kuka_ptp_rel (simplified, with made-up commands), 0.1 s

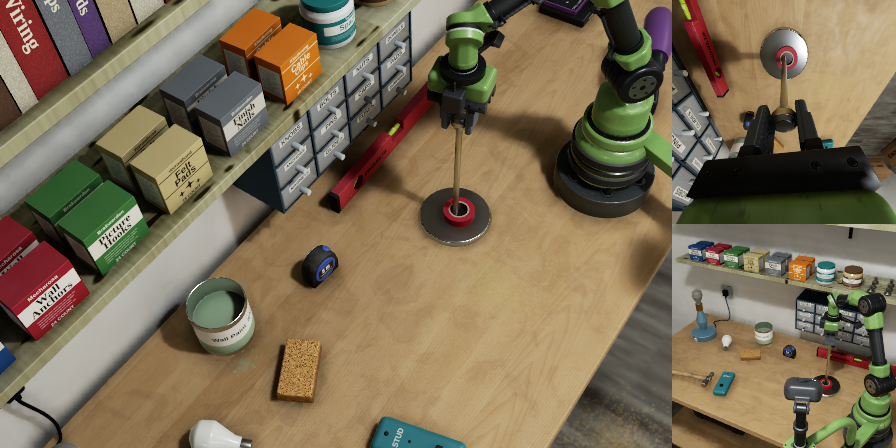R joints 19 18 100 -21 73 108, 277 -95 263, 0 0 -100, -54 84 0, 29. Camera 857 602 1179, -26 -55 -79, -84 53 -9

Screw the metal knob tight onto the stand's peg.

PTP_REL {A1 0.01, A2 0.02, A3 -0.01, A4 0.01, A5 0.01, A6 7.49}
GRIP(24.0)
